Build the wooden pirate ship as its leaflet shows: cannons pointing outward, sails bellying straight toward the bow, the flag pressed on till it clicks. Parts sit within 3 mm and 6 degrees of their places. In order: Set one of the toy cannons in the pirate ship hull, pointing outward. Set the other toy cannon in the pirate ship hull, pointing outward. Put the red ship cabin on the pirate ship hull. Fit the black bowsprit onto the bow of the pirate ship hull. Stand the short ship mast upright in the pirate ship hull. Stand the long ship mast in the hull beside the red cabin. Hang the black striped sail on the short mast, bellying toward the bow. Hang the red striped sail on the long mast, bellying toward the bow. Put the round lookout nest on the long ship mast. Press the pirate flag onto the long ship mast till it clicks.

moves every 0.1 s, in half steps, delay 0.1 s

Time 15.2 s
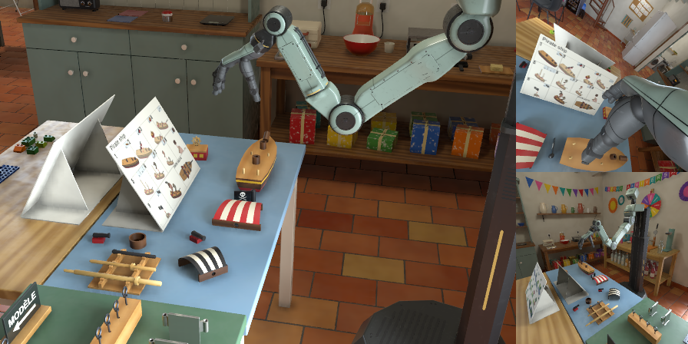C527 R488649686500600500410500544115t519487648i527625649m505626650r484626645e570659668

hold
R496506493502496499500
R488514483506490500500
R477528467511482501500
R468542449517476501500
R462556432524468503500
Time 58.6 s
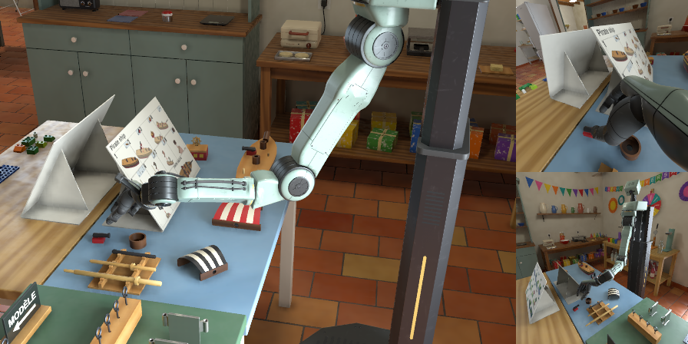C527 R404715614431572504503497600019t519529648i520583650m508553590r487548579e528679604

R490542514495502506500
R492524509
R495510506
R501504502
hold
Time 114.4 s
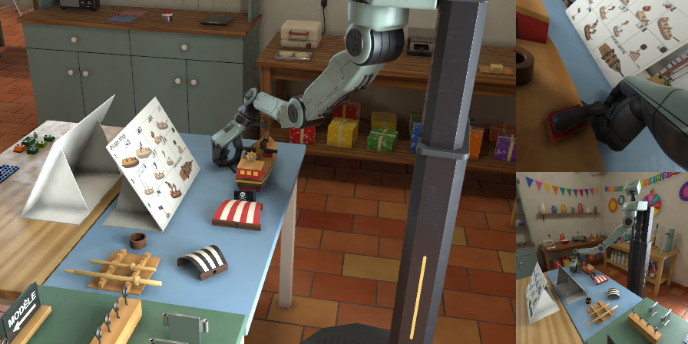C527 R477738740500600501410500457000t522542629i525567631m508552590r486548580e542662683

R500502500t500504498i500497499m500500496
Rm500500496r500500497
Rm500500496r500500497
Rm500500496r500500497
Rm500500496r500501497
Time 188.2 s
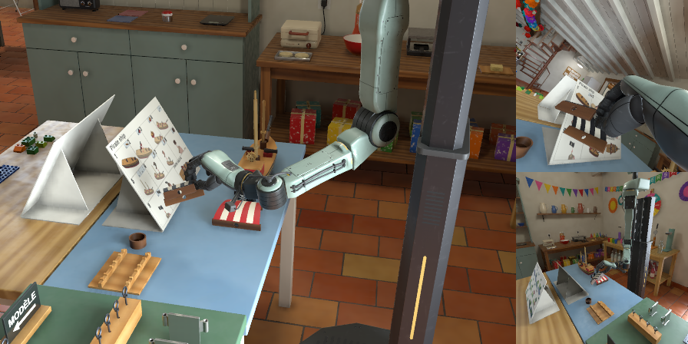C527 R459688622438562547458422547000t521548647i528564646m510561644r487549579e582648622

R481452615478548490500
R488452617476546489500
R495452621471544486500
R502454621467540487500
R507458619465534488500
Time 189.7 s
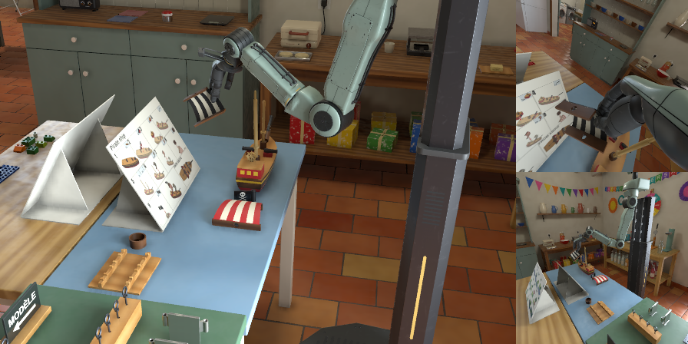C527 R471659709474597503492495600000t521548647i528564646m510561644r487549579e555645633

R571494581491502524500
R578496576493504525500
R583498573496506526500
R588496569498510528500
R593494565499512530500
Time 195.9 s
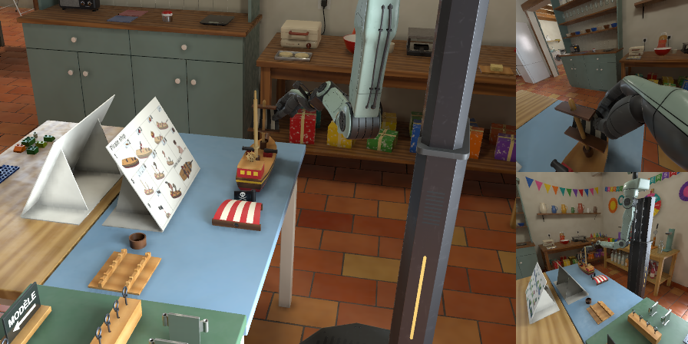C527 R521693752430571513505487599003t521544647i528567647m510565644r487549579e574648630

Ri502510502m499510504
Rt499497500m499505502
Ri501500500m498502501
Ri501499500
Ri501498500m499501500
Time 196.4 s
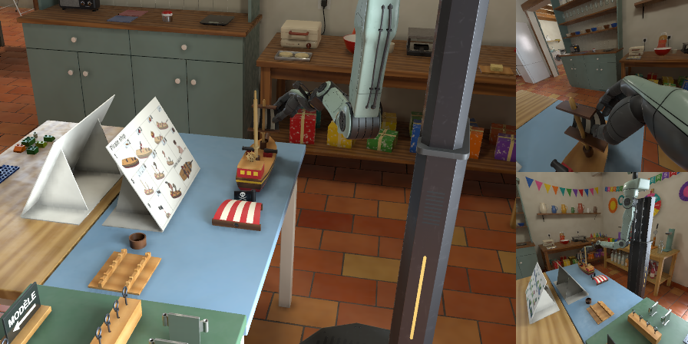C527 R521693752430571513505487599031t519531648i530583650m509580649r487549579e574648630

hold
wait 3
R504496499t500502500i500498500m500497500
R512488498t500504500i500496500m500496500
R524478497
R532464496499498498500t501507499i499497499m500497499r500500499
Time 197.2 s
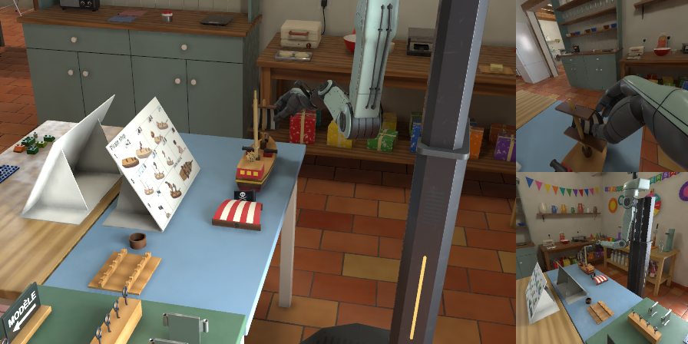C527 R523691751431571513505487599025t519534648i531578650m508578649r487549579e574648630

R534444500500492487500t500499500i499500500m500499500r500500501
R531426507502486474500t500501500i500499500r500500501
R521422514501480462500t501509498i500495499m500495499r500500498
R503426516498478453500t500500501i500500501m500501501r500499500
R458440500489472457500t500504499i500499500m500498499r500500499
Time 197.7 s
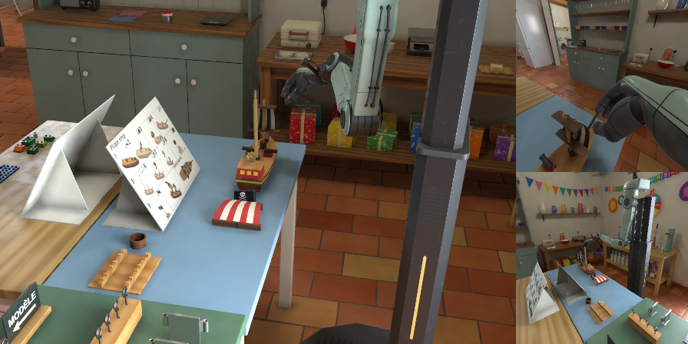C527 R531674753447584506491487599014t520541647i530574649m508574649r487549578e575647634

R416454478479466467500t499494501i500503501m500503501r500500501
R396468461475464474500
R390478450474466483500r500500501
R392484441473468487500
R398486433474468489500
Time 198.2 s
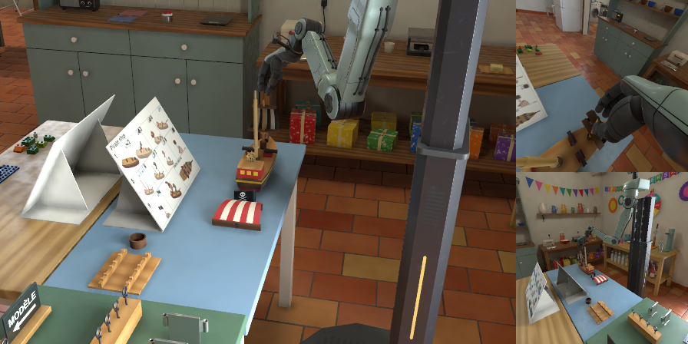C527 R509665742473594477461511591022t519536648i530577650m508576650r487548579e566642652

R402486428476470489500
R405490423475472487500
R410496417473474487500
R415504415473478487500
R429518419477484488500
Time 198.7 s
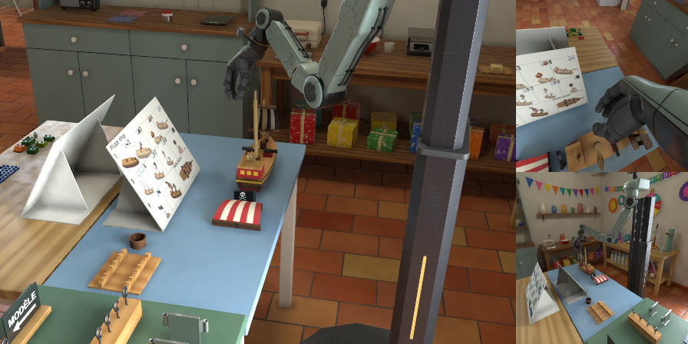C527 R484663720494587451442537573022t519536648i530577650m508577650r487548580e552637660

R443528430482490489500
R460534445485496492500
R474536462489500493500
R486530475492502496500
R491520486496502499500
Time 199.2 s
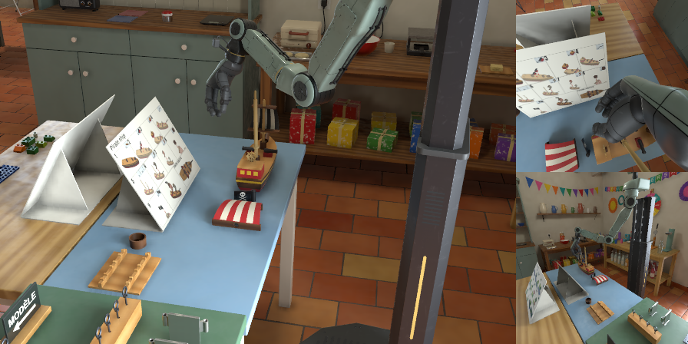C527 R473671704505579439442552563022t519536648i530577650m508577650r487548580e544635659

R496510495
R499504498
hold
hold
B501500500
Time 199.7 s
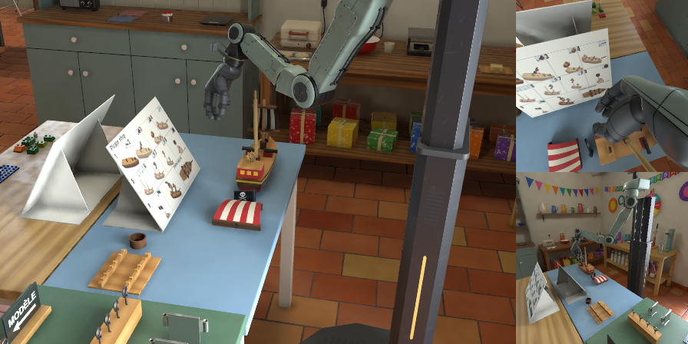C527 R472673703505578438443553563022t519536648i530577650m508577650r487548580e544635658

B508500500
B522500500
B535500499
B542500499
B543500499
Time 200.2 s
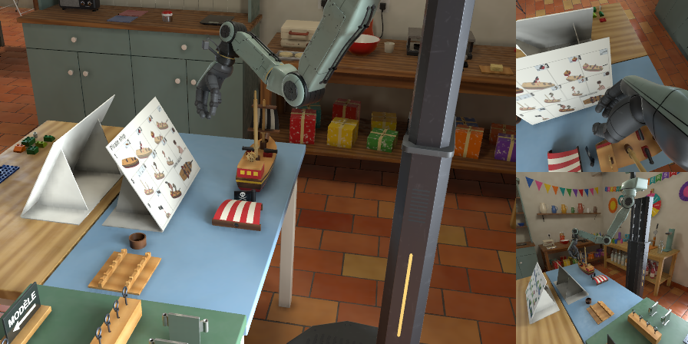C527 R462672706504579438443552563022t519536648i530577650m508577650r487548580e535635660

B538500499
B526500499
B511500500
hold
hold
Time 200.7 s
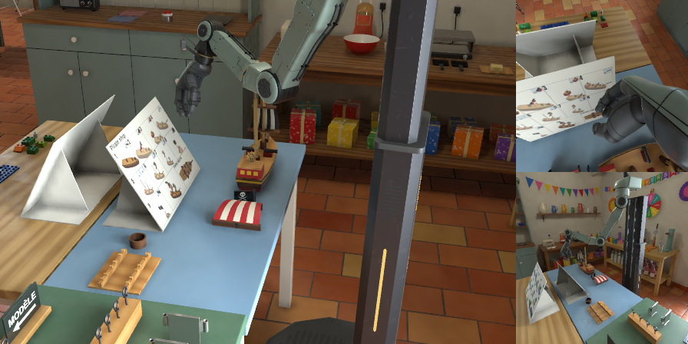C527 R448673711505578438443553563022t519536648i530577650m508577650r487548580e519635665

hold
hold
hold
hold
hold
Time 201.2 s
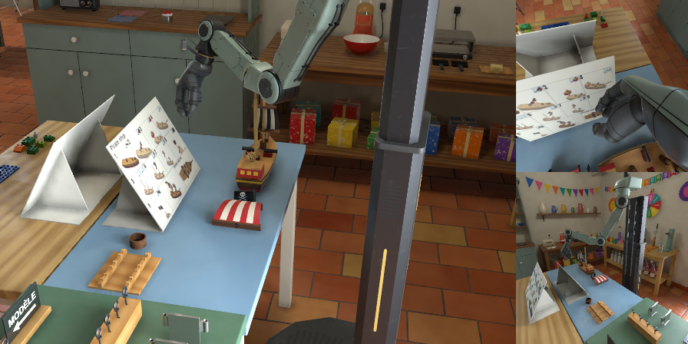C527 R448673711504578438443553563022t519536648i530577650m508577650r487548580e520635665

R500506487499498496500
R496518474498494492500
R495530458496488487500
R496540445495484483500
R499554429493480477500
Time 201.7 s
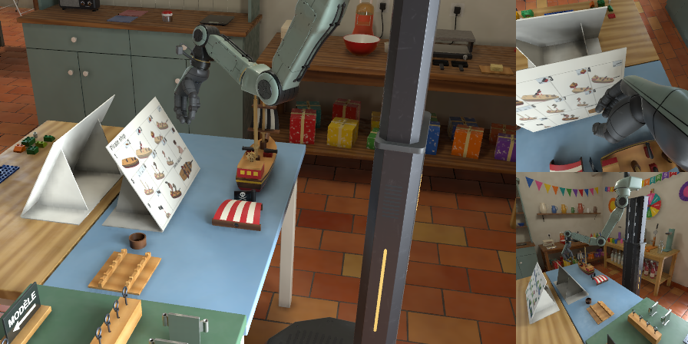C527 R448678704514576437443559558022t519536648i530577650m508577650r487548580e518635663

R504564417492478473500
R510572415491478471500
R515578418494476473500
R521584425497478476500
R527586431497480478500
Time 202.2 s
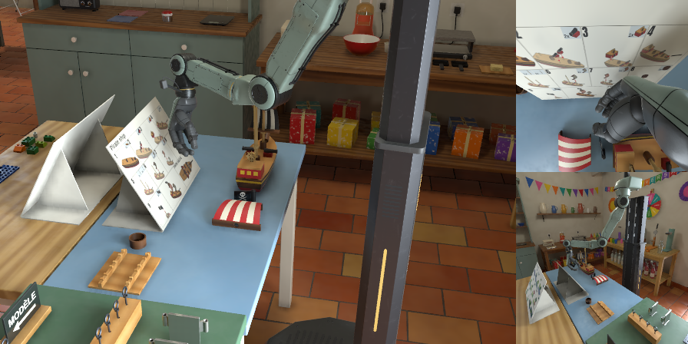C527 R452697682546564438450576541022t519536648i530577650m508577650r487548580e513636656

R534584435496480480500
R538580440497482482500
R540570448498484486500
R541556456499488490500
R537544465500492494500
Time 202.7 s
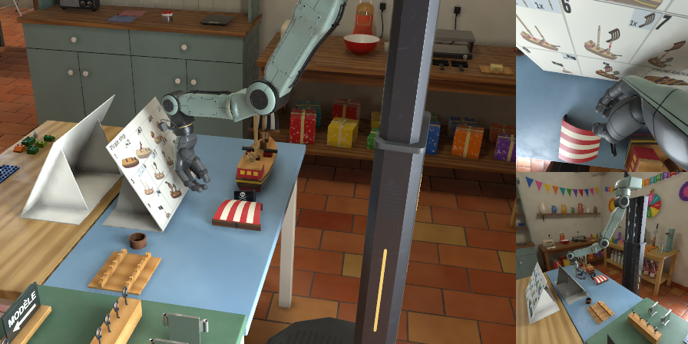C527 R463718666567552446458586531022t519536648i530577650m508577650r487548580e512637650

R531532472501496497500
R523520480502498499500
R515512489
R507506496
hold
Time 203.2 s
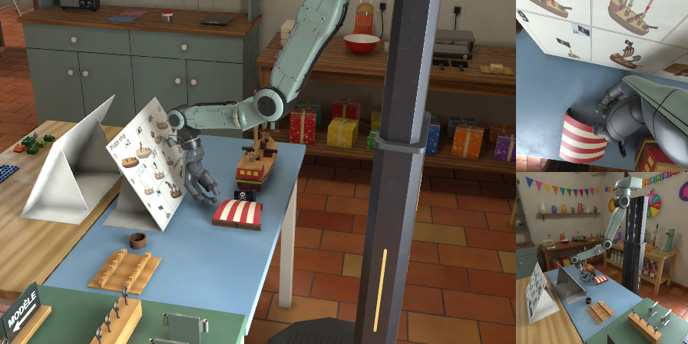C527 R470724660570550449460586530022t519536648i530577650m508577650r487548580e516640645

hold
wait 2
R508500493
R517502486497500499500
R523502480
R523502480
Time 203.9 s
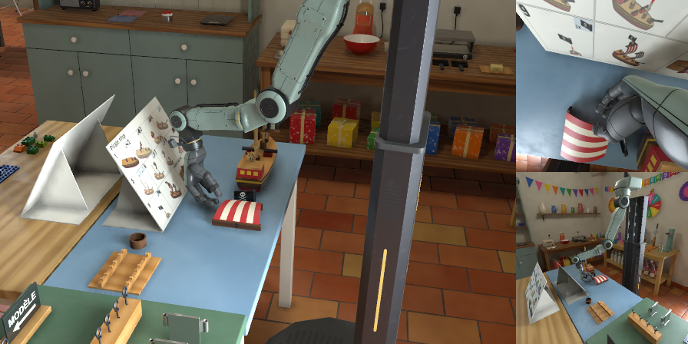C527 R472725659570550448460587530022t519536648i530577650m508577650r487548580e518641644

R522502483
R521502485
R517502486
R515502487
R510502491
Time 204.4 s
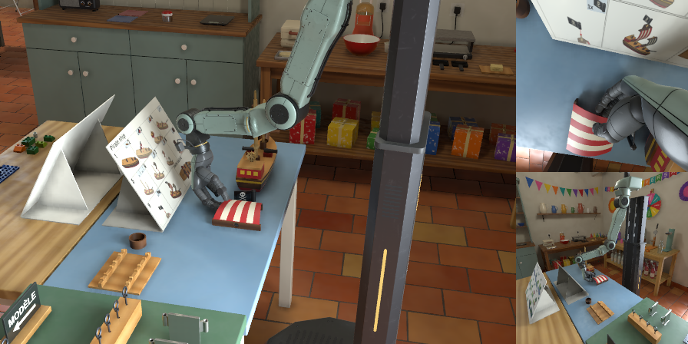C527 R478725654570550448460587529022t519536648i530577650m508577650r487548580e525644640

R508502493
R507500496
hold
R502500499
hold
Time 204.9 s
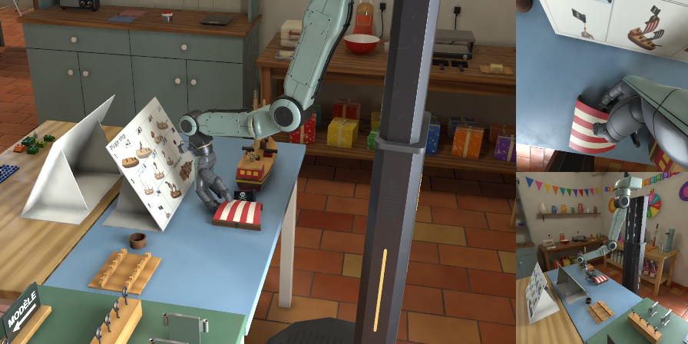C527 R480726652570550448460587529022t519536648i530577650m508577650r487548580e528645639

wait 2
Rt502515499i497488497m497487494
Ri497487496
Ri498488496m498488495
Rt501509499i499489496m500489496
Rt501514497i499488496m501489495
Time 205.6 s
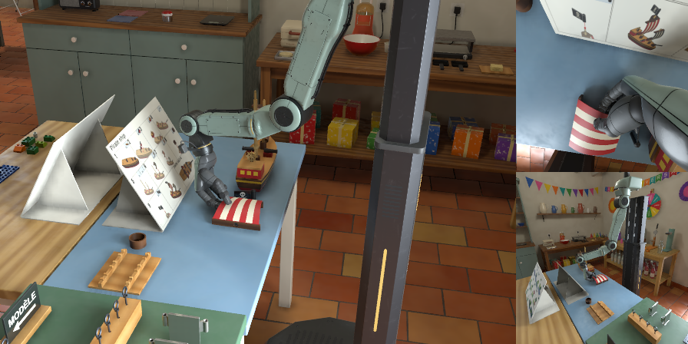C527 R480726652570549448460587529003t521545649i528567647m505567646r487548580e528645639

Rt501520495i499488495m502488493
Rt502526491i499487494m502488492
Rt502529489
Rt501528488
hold
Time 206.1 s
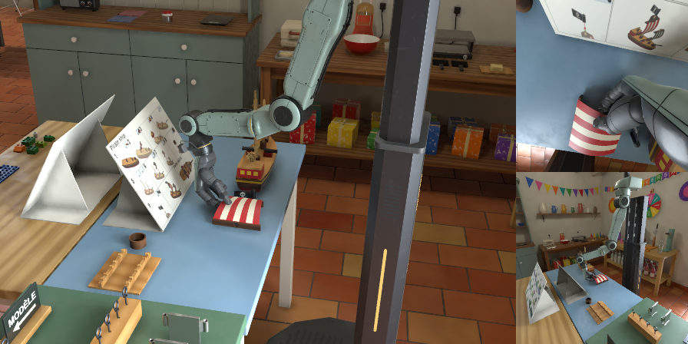C527 R480725652570549448460587529000t521546650i527565647m508565646r487548580e527645639

hold
hold
R498494501
R497486503501500504500
R490472509499496509500
R483458518495492516500
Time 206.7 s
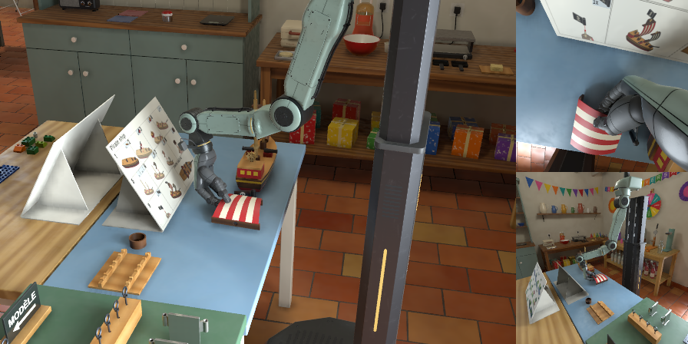C527 R480723653569550448459587528000t521546649i527565647m509565645r487548580e528645639

R470442532489484526500
R462432545486478536500
R459426557488474543500
R459426565491470547500
R464428568496470547500
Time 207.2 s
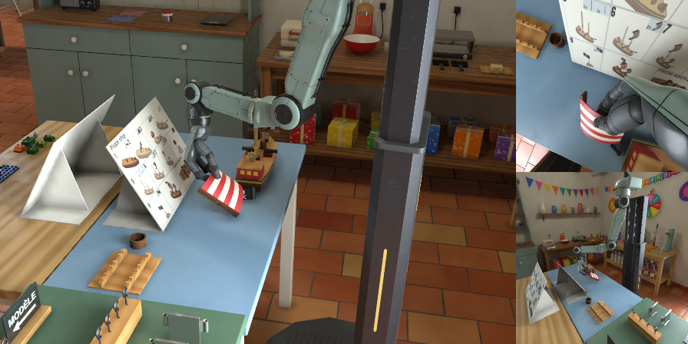C527 R470706664560566455430571510000t521547649i527563646m508562643r487548580e529645642

R471430568500470546500
R475434568504468547500
R478436572508468546500
R484438572514468544500
R488440571515468543500
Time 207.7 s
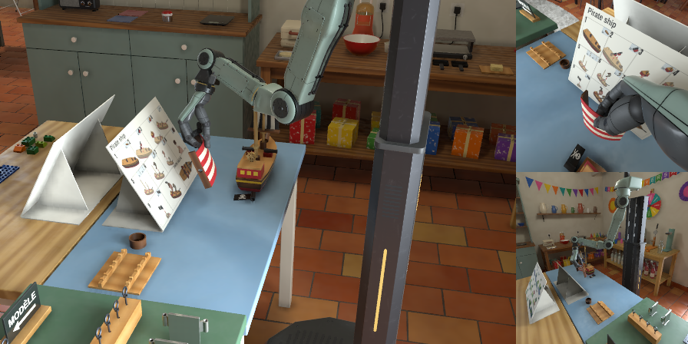C527 R461689684536589473407534486000t521547649i527563646m508561643r487548580e529643648

R493442571519470542500
R495442573523472541500
R496442570527472540500
R500442569531472539500
R505442570534474536500
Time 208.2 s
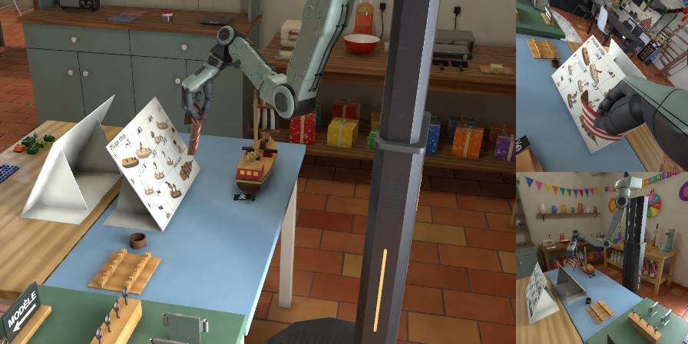C527 R458673705501600500408501462000t521546649i527563646m508561643r487548580e531642655

R507440569536476535500
R509436569538476534500
R512436567541478531500
R514434565542480529500
R517434562544482528500
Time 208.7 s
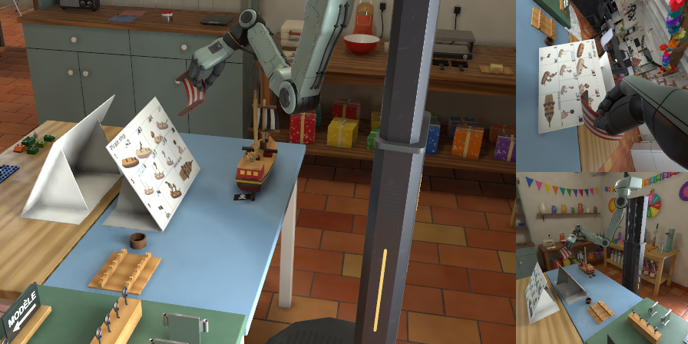C527 R459655726465589531421490440000t521546649i527563646m508561643r487548580e534641660

R521432561546484528500
R525430559548486525500
R524434551544488520500
R524442543539490517500
R521452533534494515500
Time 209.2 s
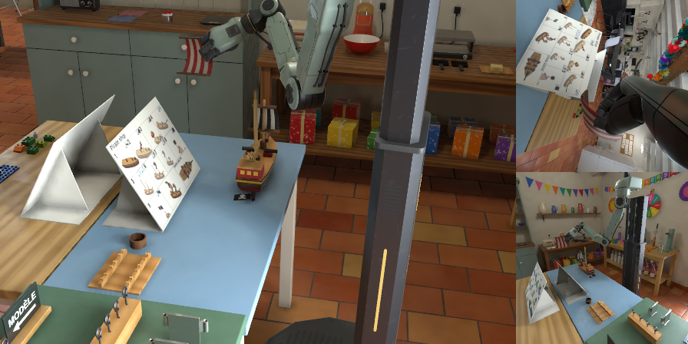C527 R464635743441558556432501427000t521546649i527563646m508561643r487548580e539640664

R518462524526496511500
R513472515519496507500
R507482510512498505500
R504492505507500502500
R501498502
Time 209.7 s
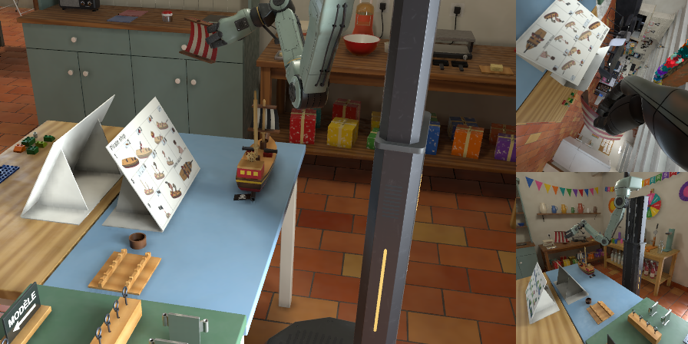C527 R467626748435542563434510425000t521546649i527563646m508561643r487548580e541640666

hold
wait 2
B500500503
B499500509
B497500517
B496500523
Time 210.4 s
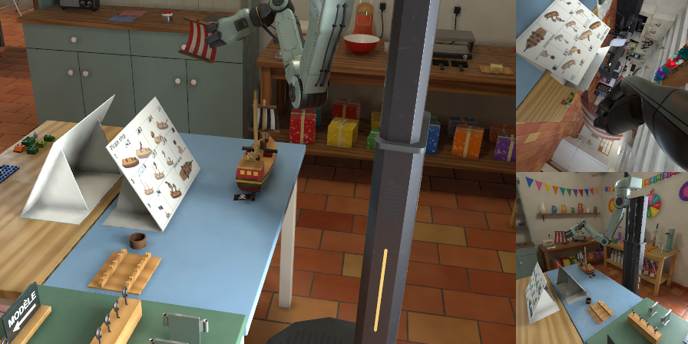C527 R466626747434541563435511425000t521546649i527563646m508561643r487548580e541640665

R499498498 B495500529
B494500535
R499500498 B494500541
R499500498 B493500546
B492500550
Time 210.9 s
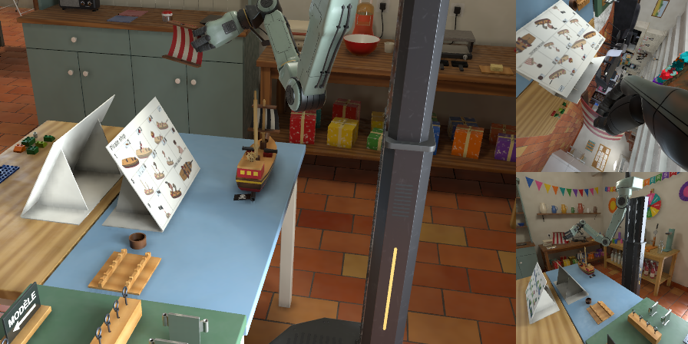C527 R454626733427541555444511418000t521546649i527563646m508561643r487548580e538640661

B491500554
B491499558
B490499562
R499500498 B489499564
B489499565
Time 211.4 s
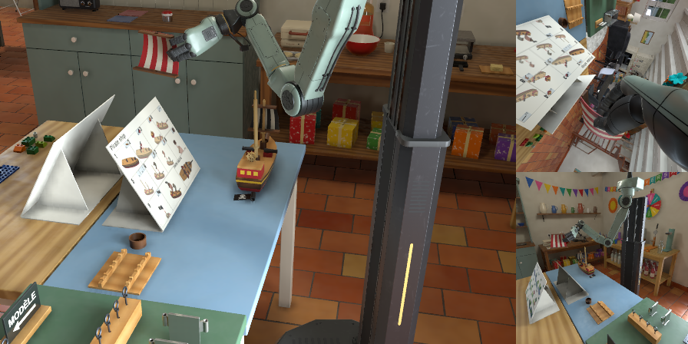C527 R437626705417541538463511408000t521546649i527563646m508561643r487548580e535640652

B489499566
B489499568
B489499568
B489499567
B490499565
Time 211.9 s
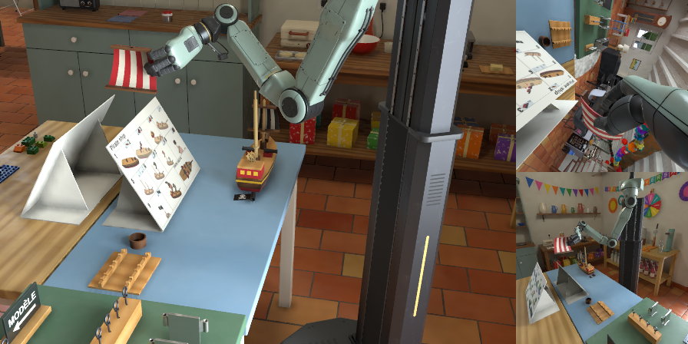C527 R426626666410541515488511401000t521546649i527563646m508561643r487548580e534640641

B490499563
B490499561
B491499558
B491499554
B492499550
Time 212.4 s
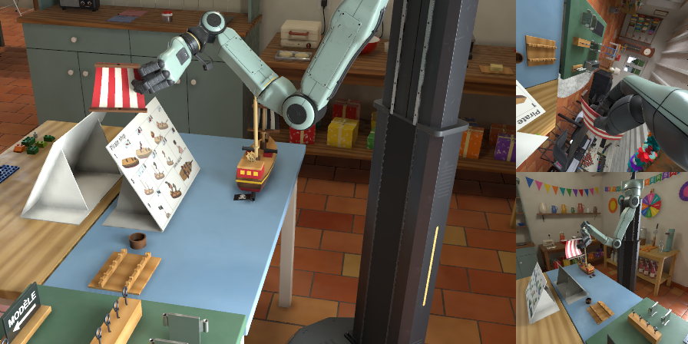C527 R425626629409541494512511401000t521546649i527563646m508561643r487548580e536640630

B493499546
B494499541
B494500535
R501500502 B495500528
B496500523
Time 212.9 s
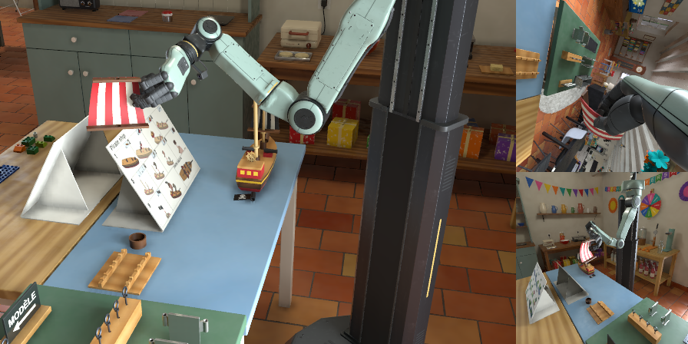C527 R429626604412541478528511405000t521546649i527563646m508561643r487548580e539640623

B498500517
R499500503 B499500510
B499500503
B495500497
B487500492
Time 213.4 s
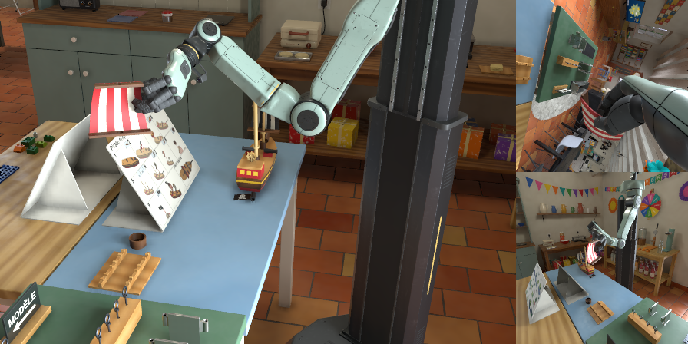C527 R432626596413541474534511406000t521546649i527563646m508561643r487548580e540640622

B478500486
B470500479
B463501473
B456501469
R501498502 B451501468
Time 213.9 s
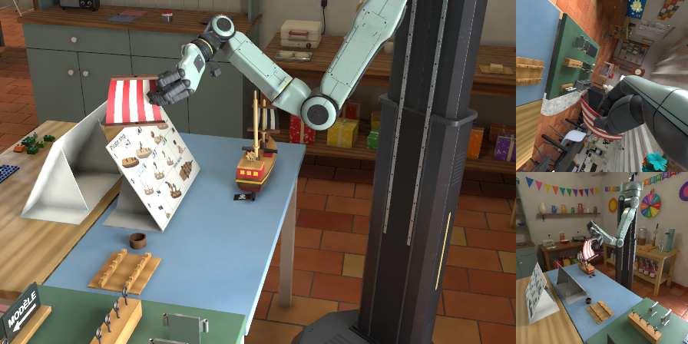C527 R440626615412542479528511405000t521546649i527563646m508561643r487548580e549640634

B446502465
R503498501 B442502462
B440502462
B440502461
B439502461
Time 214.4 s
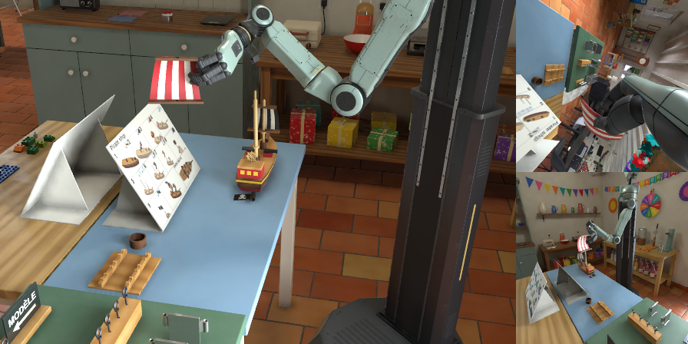C527 R463626655410541490515511402000t521546649i527563646m508561643r487548580e574640659

B440502462
B443502464
B448502466
R499500498 B453502470
B458502474
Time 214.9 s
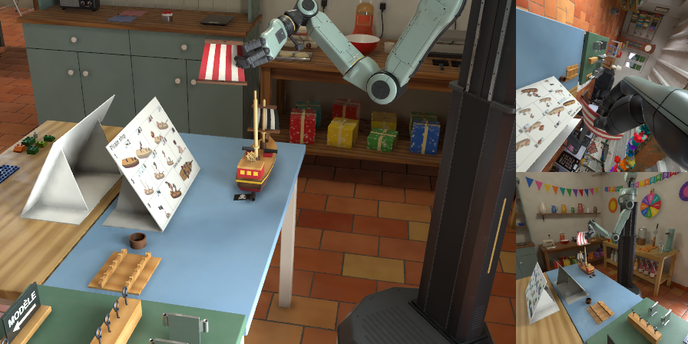C527 R493625695409541503501511401000t521546649i527563646m508561643r487548580e603640683

B465501479
B473501485
R496502495 B481501489
B489501494
hold
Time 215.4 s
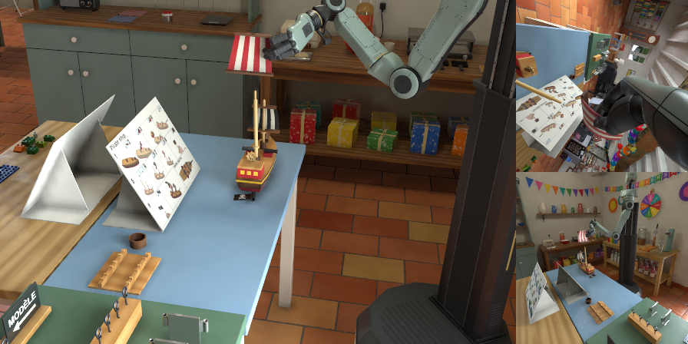C527 R512625714409541511493511401000t521546649i527563646m508561643r487548580e621640693

hold
hold
hold
hold
R512504505 B500500500
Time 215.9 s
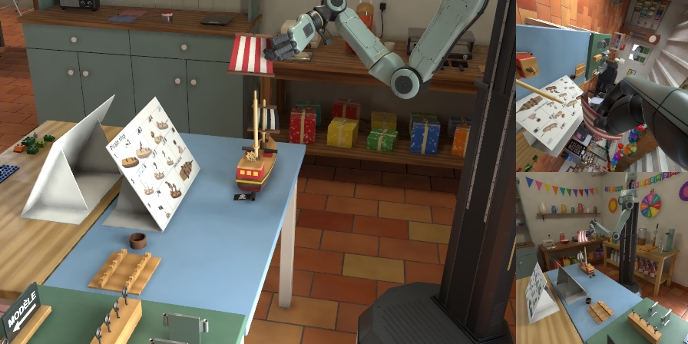C527 R512626714410542511493511401000t521546649i527563646m508561643r487548580e622640694

R517514507
R514526506
R510532505
R506526505
R503516501
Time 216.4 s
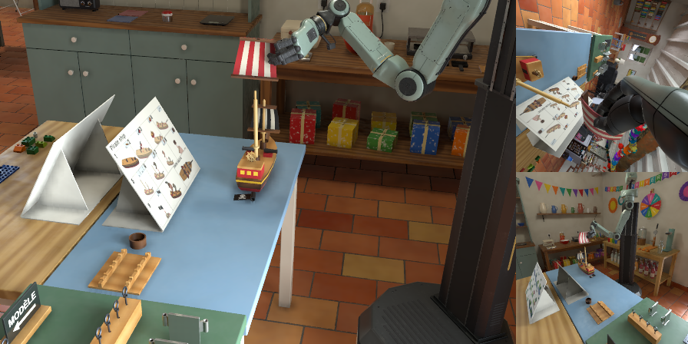C527 R515631715410541511493511401000t521546649i527563646m508561643r487548580e625641692

R500508500
hold
hold
hold
hold
R499498498501504497500
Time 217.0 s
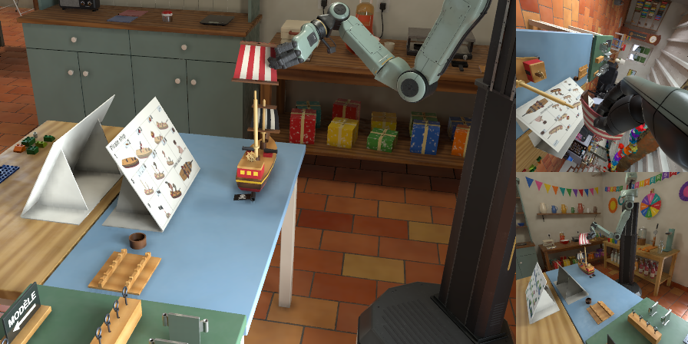C527 R516633716410541511493511401000t521546649i527563646m508561643r487548580e626642692

R497498497505508494500
R496498495504510492500
R499496496504512492500
R499496496505512494500
R499496496505512494500
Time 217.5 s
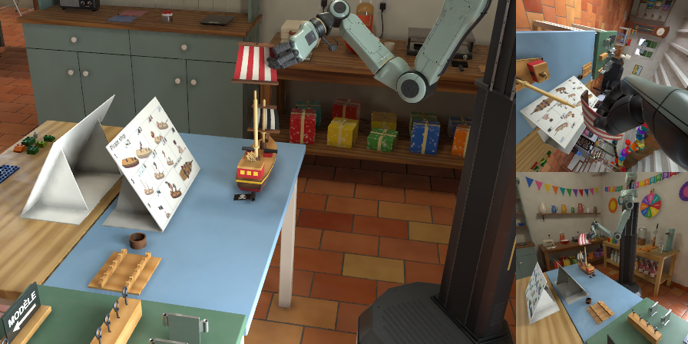C527 R515633715413546519486514402000t521546649i527563646m508561643r487548580e625642690

R497498497505512494500
R497500497505510494500
R499512498
R502524499
R503532501
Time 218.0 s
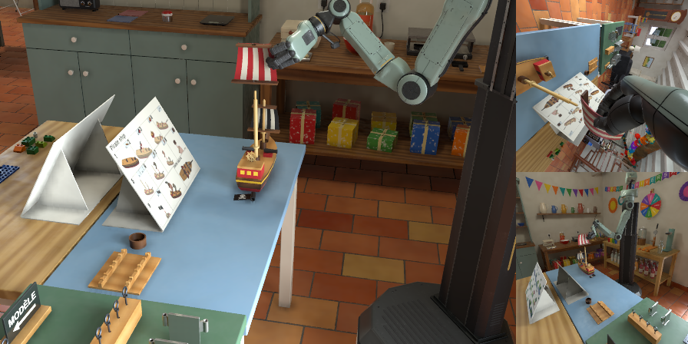C527 R515634715417549529478519404000t521546649i527563646m508561643r487548580e626642688

R501536502
R501534502500502500500
R502530499
R502524499
R502518499
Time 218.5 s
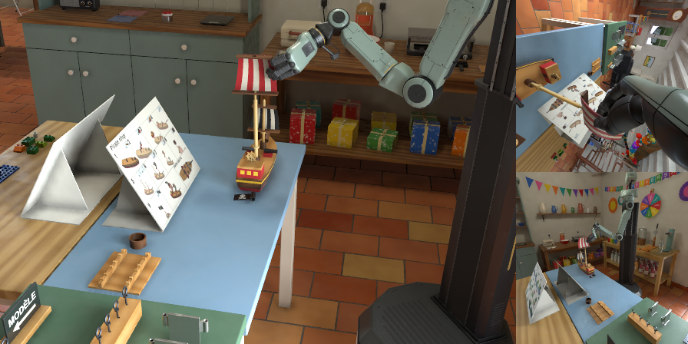C527 R515643716418549529477519404000t521546649i527563646m508561643r487548580e629644685

R501510502
R501506502
hold
hold
hold
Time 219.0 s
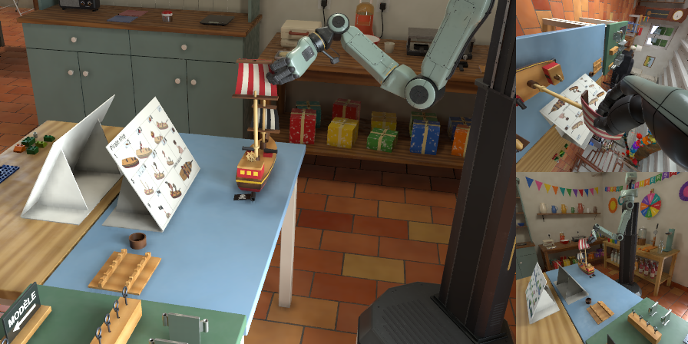C527 R515646716418549529477519404000t521546649i527563646m508561643r487548580e631644685

R500508500
R500516500502502499500
R500516500
R499512498
R500508500
